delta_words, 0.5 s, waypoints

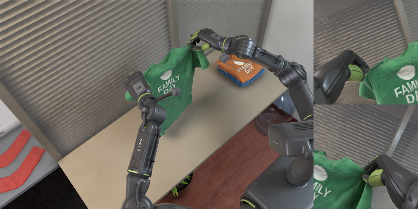R 50 815 901, -66 70 27, -47 -67 58, 0, tips 16 47 121, 22 57 126, 3 55 124, -13 51 121, -27 52 109. L -156 814 740, -12 69 71, 46 67 -58, 0, tips 18 -50 121, 19 -59 126, 4 -52 124, -13 -50 122, -28 -52 109. Base. Camera 1290, -9 79 60, 99 12 0

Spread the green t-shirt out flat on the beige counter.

R left 3 up 2 away 5t503518491i498483493m501495498r500501500l500500500 L left 4 up 2 away 3t500483490i501518493m501504498r500499500l500500500 B500500500
